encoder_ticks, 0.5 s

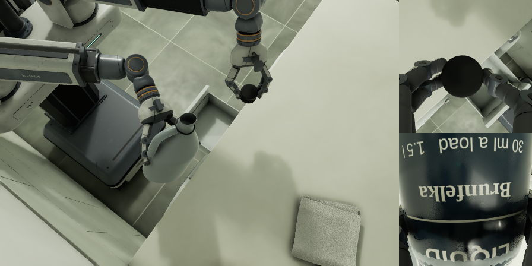R joints -35 83 20 -82 -65 -17, 615 -38 1025, 85 -49 -18, 42 84 -34, 126, tips 0 -73 146, 12 72 147, -12 72 147. L joints 13 103 158 25 -86 34, 688 217 1040, 36 -35 -86, -70 -72 0, 38, tips 0 25 145, 12 -29 146, -12 -32 146. Torso joints 616. Camera 806 -175 1777, -20 28 -94, 81 59 0
1646,2990,20,1118,1313,1854,126,0,-73,146,12,72,147,-12,72,147,2201,3216,158,2334,1073,2437,38,0,25,145,12,-29,146,-12,-32,146,616

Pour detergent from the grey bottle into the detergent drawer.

1568,2883,27,1043,1291,1758,114,0,-41,152,12,46,152,-12,48,152,2335,3269,137,2387,920,2268,24,0,0,134,12,-5,139,-12,-10,140,617
